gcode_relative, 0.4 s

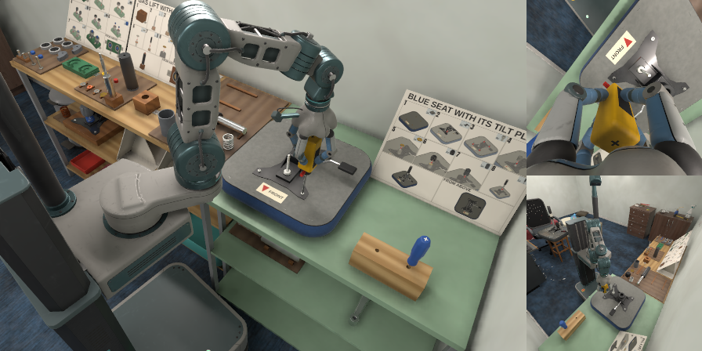R 476 -210 226, 0 0 -100, 99 11 0, 35, tips 0 -26 157, 27 0 156, 0 28 158, -27 0 156. Base. Camera -169 -617 921, 52 46 -72, 68 -73 2

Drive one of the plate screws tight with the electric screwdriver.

G91 G1 X0.8 Y-0.3 Z5.9 A0.2 B0.2 C3.4 S19.8
